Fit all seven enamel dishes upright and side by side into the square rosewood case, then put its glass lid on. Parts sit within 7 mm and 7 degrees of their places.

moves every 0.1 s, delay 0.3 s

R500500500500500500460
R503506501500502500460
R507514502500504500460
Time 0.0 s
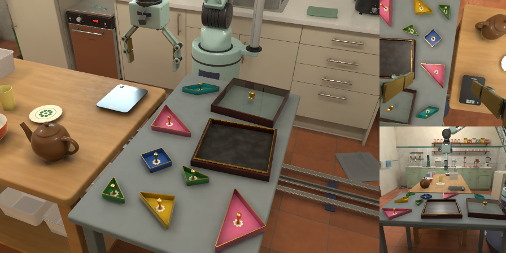C536 R468651556500600500407500536176e509515654

R513528504500507500460
R518542506500510500460
R520552506500511500460
R519556506500510500460
R516556505499508500460
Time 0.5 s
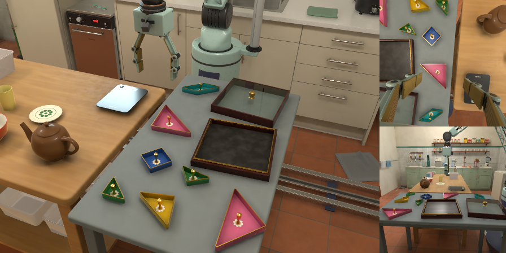C536 R472660557500600500410500544128e509515652

R512553504499506500460
R508546503499504499463
R504537501499503499500
R502524501
R501513500
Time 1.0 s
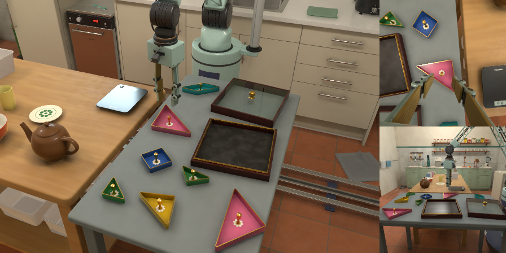C536 R480690560500600501418499558055e509522641

R500506500
hold
R500501500
hold
hold
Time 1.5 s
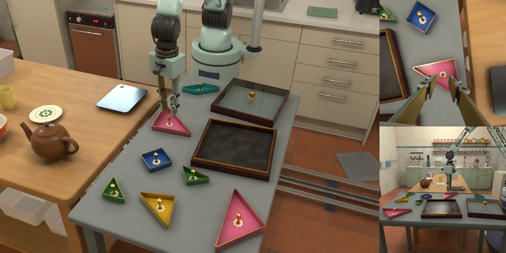C536 R481700560500600500419500559040e507527634

R500507501500500500490
R500513501
R499518500
R500518500
R500514500
R500507500
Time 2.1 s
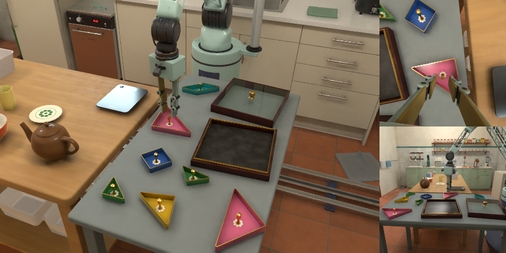C536 R481703560500600500419500559037e506528632

R500502500500500501500
hold
hold
R500500500500500500470
hold
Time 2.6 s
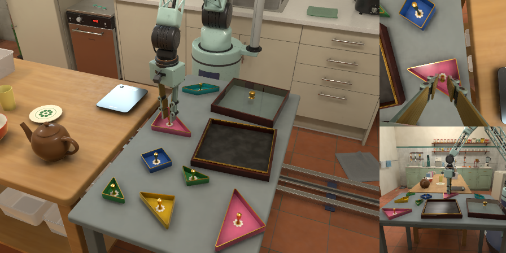C536 R481709560500600500419500559030e505531629

hold
hold
hold
hold
hold
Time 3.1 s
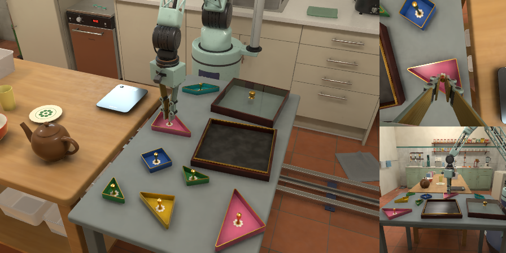C536 R481709560500600500419500559014e505531629

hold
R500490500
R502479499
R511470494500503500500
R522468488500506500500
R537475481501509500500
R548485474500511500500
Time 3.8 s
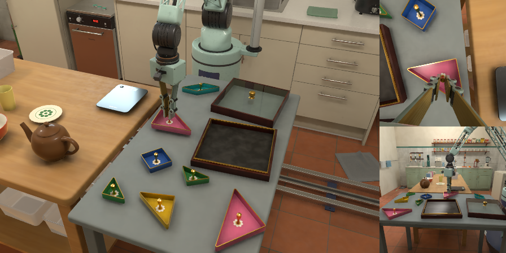C536 R482705560500600500419500559014e506529631

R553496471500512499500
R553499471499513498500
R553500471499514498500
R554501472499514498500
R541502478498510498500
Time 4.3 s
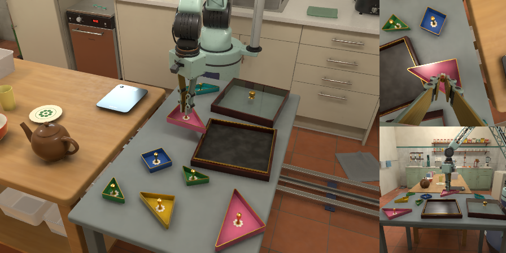C536 R502694549498600501431498573014e520527631

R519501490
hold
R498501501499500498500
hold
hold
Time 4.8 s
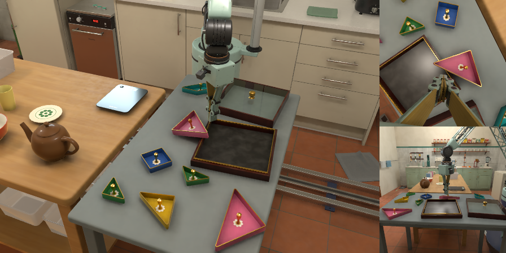C536 R525694537498600501447498585000e532531624

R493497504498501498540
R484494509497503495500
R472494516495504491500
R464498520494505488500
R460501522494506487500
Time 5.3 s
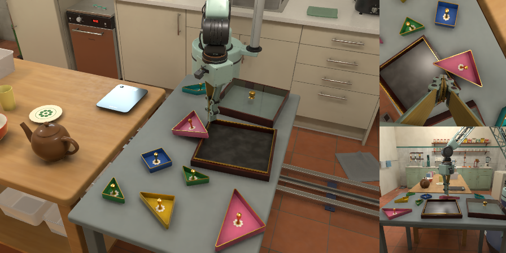C536 R524694538500600499448501585000e530530625

R463502521494506488500
R471507517496505491500
R480509512498503494500
R491510505
R498506502
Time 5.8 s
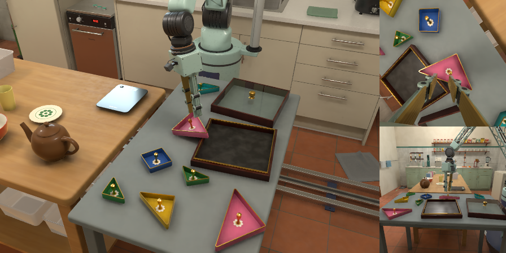C536 R506693548520597487459520589040e512525636

R501504500
hold
hold
hold
R501506499500501500494
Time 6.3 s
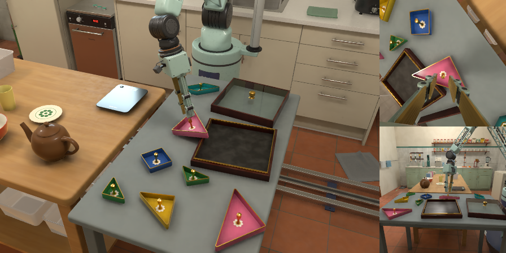C536 R500697551525596485462524589040e506526636

R502513498500501499500
R503517497501500499500
R504516498501500499500
R504512498500500499500
R502507499
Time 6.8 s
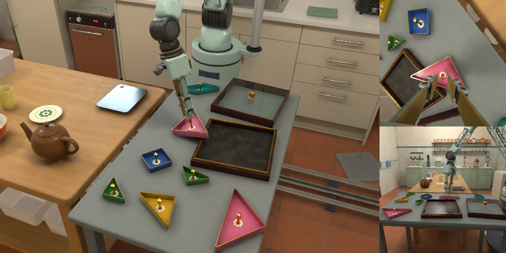C536 R501700551525596485463524590034e505528634

R501503500
hold
hold
R500500500500500500466
hold
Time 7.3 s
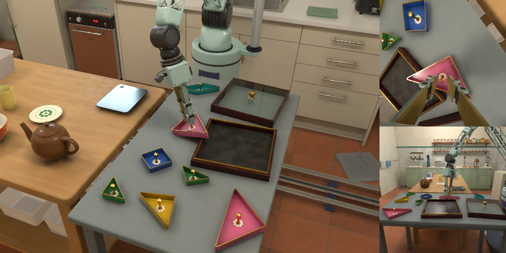C536 R502706550526595486463524590034e504531630

hold
hold
hold
hold
hold
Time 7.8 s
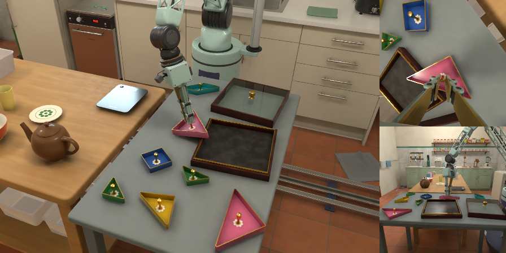C536 R502706550526595486463524590014e504531630

hold
R502492499502500504500
R504483498505500509500
R506477497507499512500
R506477496507499513500
R506477496506500513500
R505477497506500512500
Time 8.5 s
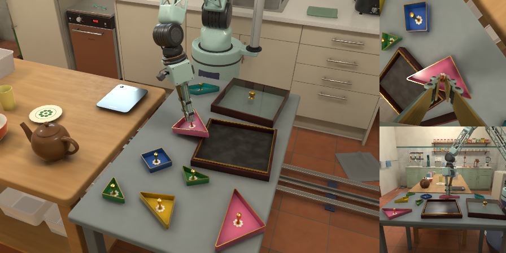C536 R503702550521597489462519591014e508529631

R503483498504500508500
R501490499
R500495499
hold
hold
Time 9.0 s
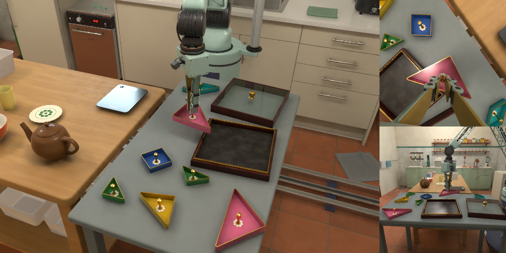C536 R506691548500600500460500591014e521525633

hold
R509499495500502500500
R520499489500505500500
R534500482500508501500
R544500476500510501500
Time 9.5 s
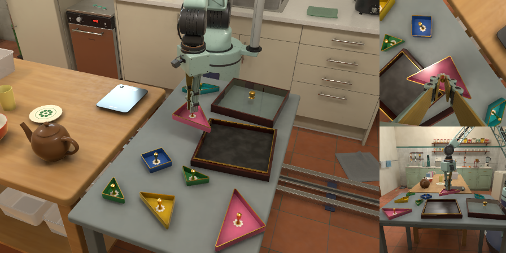C536 R506690548500600500460500591014e521525633

R551499471499511500500
R553499470499512499500
R553500471499512498500
R554501470498512498500
R554501471498513498500
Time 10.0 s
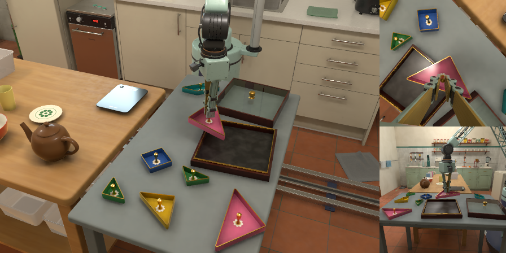C536 R525690537498600501475499597014e532529626

R553502471498513499500
R548505473499511499500
R542507476499509498500
R530511482498507498500
R518514490498504498500
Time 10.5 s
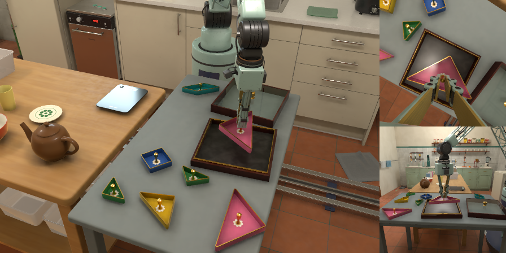C536 R555691521498600501499499600014e548537616

R507512495
R501508498499501499500
R499504500
hold
hold
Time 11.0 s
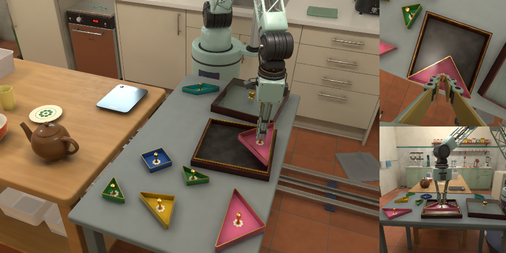C536 R570697513499600500510500599014e556545609

hold
hold
R499505500
R499511501
R500516500
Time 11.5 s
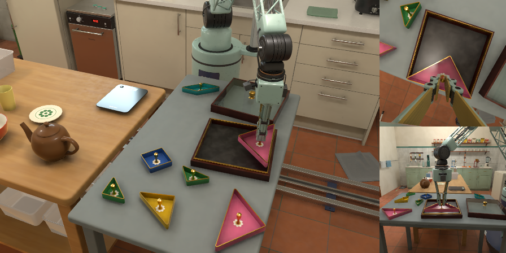C536 R569698513500600500511500599014e556546609

R500515500
R500512500
R500507501
R500504500
R500503500500500500513
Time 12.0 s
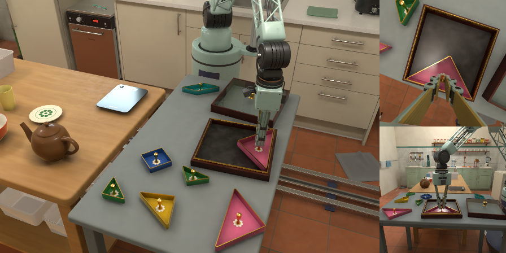C536 R569705513500600500511500599014e556548606

hold
hold
hold
hold
hold
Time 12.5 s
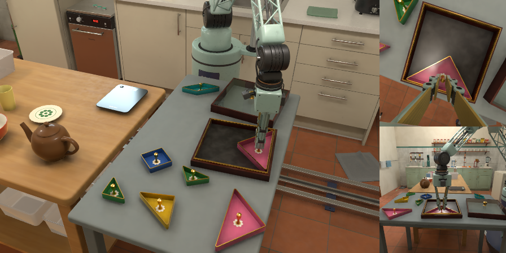C536 R569707513500600500511500599026e556549605

R500491500500500500513
R499482499
R497479491500503498500
R493483480500507497500
R487488465499513494500
R483491452498517492500
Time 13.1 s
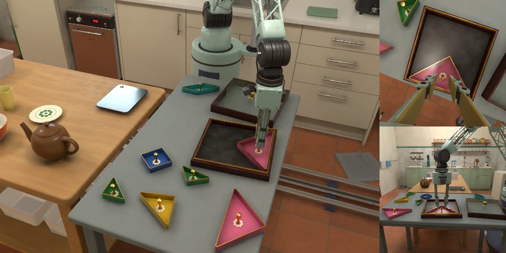C536 R569701513500600500512500599040e556548607

R479497443497520491500
R480498441495521490500
R480499440493521490500
R479500440492522491500
R480500440492522492500
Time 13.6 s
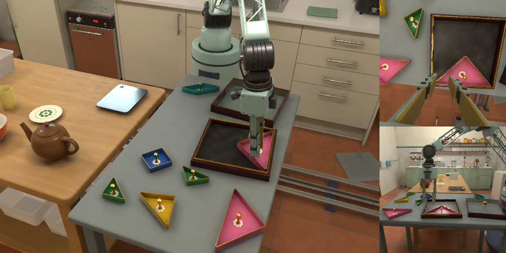C536 R561696489512599496540499592040e547556599

R480500441491521492500
R480501441490522493500
R479501442489522494500
R482501445488520495500
R484503451489518496500
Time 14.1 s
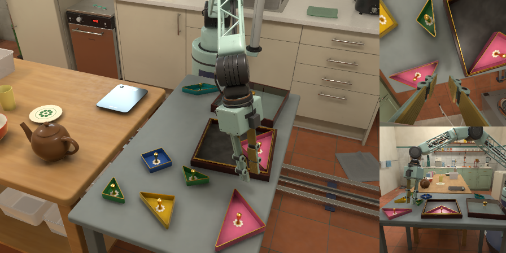C536 R550695457521596480572498569040e536573586

R488505462491514497500
R492507474493510498500
R496507487
R499507495496502500500
R500505499
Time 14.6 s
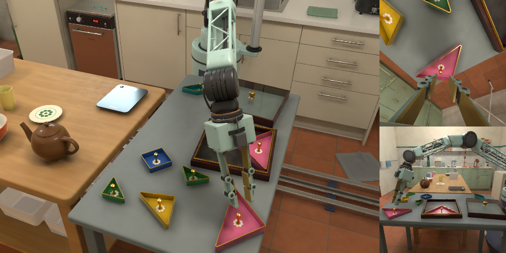C536 R541697433520590462590499543040e531588579

hold
hold
hold
R500507500500500500490
R501514500
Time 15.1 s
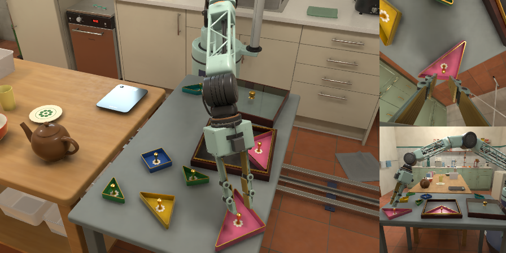C536 R541699430519589458591500540040e531589578

R501519500
R500517500
R499513500
R500508500
R500503500
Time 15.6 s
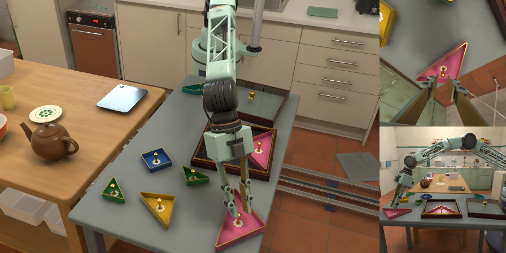C536 R541705430519589458591500540030e531591577

hold
R500500500500500501470
hold
R500500500500500500500
hold
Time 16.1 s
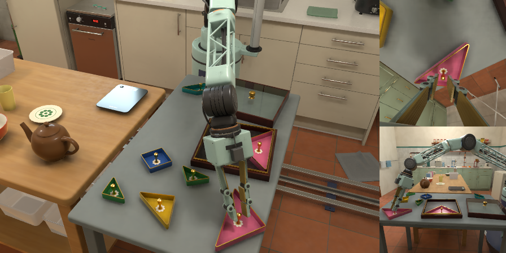C536 R541708430519589458591500540030e531592577

hold
hold
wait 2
R500490501500499500500
R500480504500497500500
R500471516500490500500
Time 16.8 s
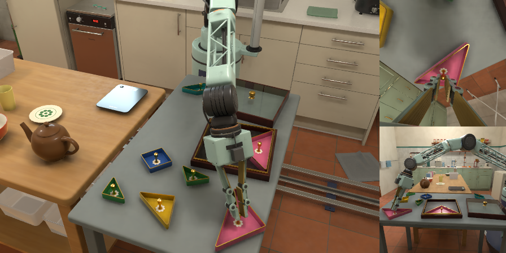C536 R541708430519589458591500540014e531592577

R500472528501481500500
R500476538501475499500
R500485542502471499500
R500492544502469499500
R500495545502468499500
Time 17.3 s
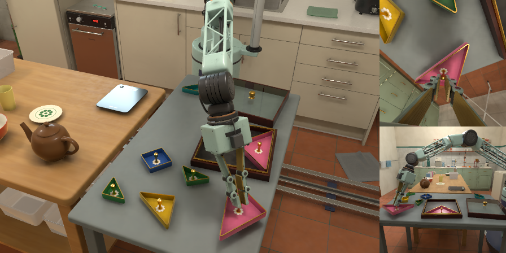C536 R541698437524588460584502554014e529583581

R500496545502468499500
R501498546502468500500
R501500546503468500500
R501500546503468500500
R500501545502468500500
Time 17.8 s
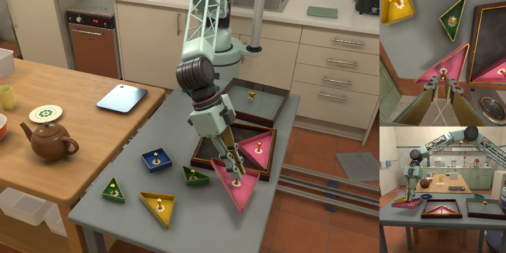C536 R541693461541588478542502591014e520574587

R501501544502469500500
R501501541503472500500
R501500536503475500500
R501502527502481500500
R501505517501487500500
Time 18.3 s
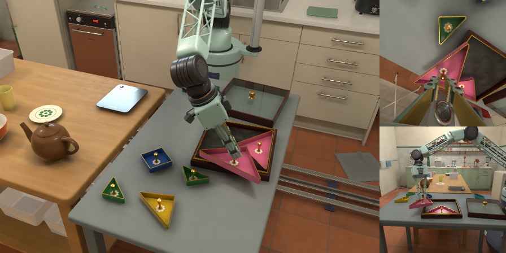C536 R541694485545589505485502599014e519572589

R500507508501493500500
R500507503
R500504501
R500502500
hold
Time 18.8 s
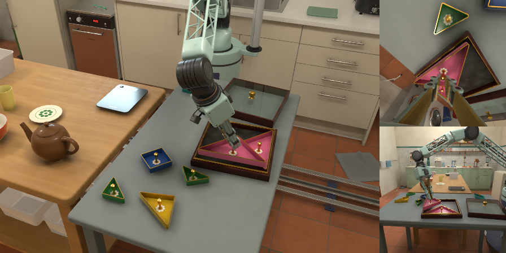C536 R542695498541589519456501590014e521572588

hold
hold
R501505501
R501511501
R501515500
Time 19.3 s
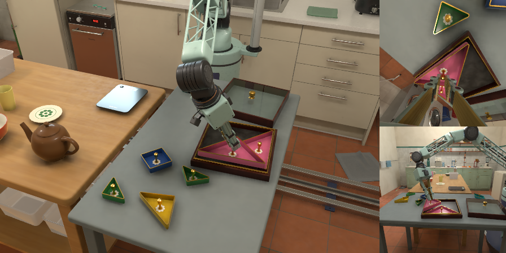C536 R542697498541589520456500590014e521573588

R500515500
R500512500
R500507500
R499503500
R500503500500500500512
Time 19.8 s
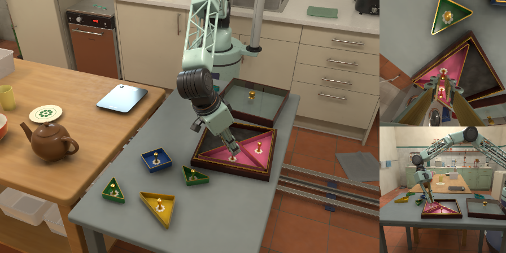C536 R542704498542589520456500590014e521576586

hold
hold
hold
hold
hold
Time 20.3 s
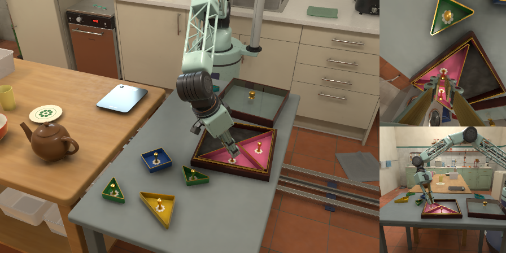C536 R542705498542589520456500590018e520577586

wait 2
R500491500500500500514
R499482499
R493479495500503500500
R486484488500508500500
R474489478500516500500
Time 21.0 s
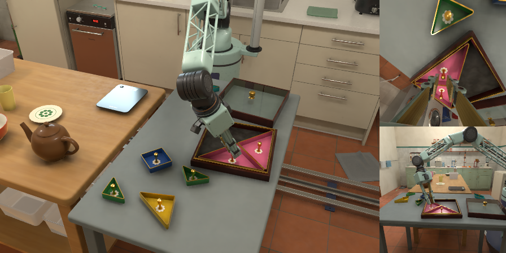C536 R542703498542589520456500590027e521576586

R463492469500523500500
R456496464500526499500
R455498462499528499500
R455500461499528500500
R455500461498529500500
